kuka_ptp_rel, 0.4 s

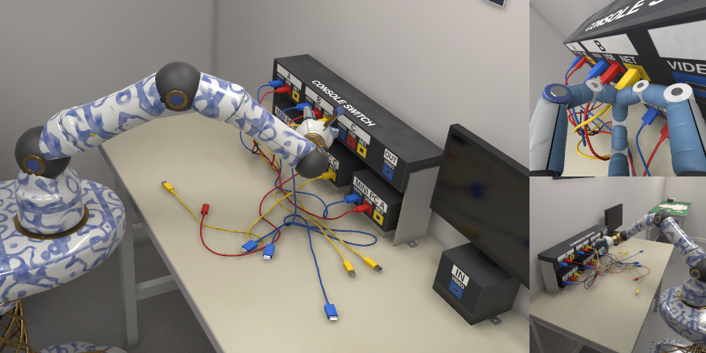R joints 34 52 11 77 81 73 28, 701 -56 172, 57 81 -15, 28 -36 -89, 0, tips 0 -8 133, 6 3 130, -7 7 134. Torso joints 497. Base. Camera -131 -1223 909, 43 72 -53, 88 -47 7

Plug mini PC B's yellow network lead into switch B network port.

PTP_REL {A1 -0.77, A2 2.06, A3 -0.13, A4 -3.76, A5 -0.44, A6 -0.13, A7 1.85}
GRIP(0.0)
